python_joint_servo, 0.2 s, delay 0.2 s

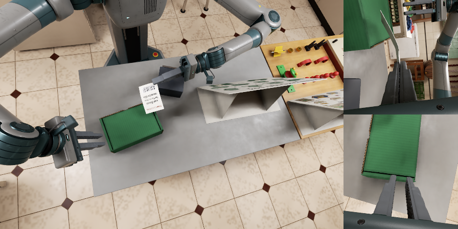R joints 98 62 -83 91 115 -89 -55, 607 -358 146, 3 42 -91, 100 -4 1, 20. L joints 79 41 -86 124 119 -17 51, 477 -87 154, -5 -98 -20, -1 -20 98, 0. Torso joints 547. Base. Camera 758 -247 769, -20 25 -95, 43 89 14
right.servo_j([1.719, 1.081, -1.456, 1.593, 2.007, -1.558, -0.967])
right.gripper.move(0.020)
left.servo_j([1.383, 0.714, -1.496, 2.160, 2.084, -0.301, 0.897])
left.gripper.move(0.000)
torso.move(0.547)
base.move(0.000, 0.000, 0.000)

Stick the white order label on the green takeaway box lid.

right.servo_j([1.719, 1.082, -1.455, 1.594, 2.008, -1.558, -0.967])
left.servo_j([1.801, 0.367, -2.043, 2.055, 2.145, 0.305, 1.062])
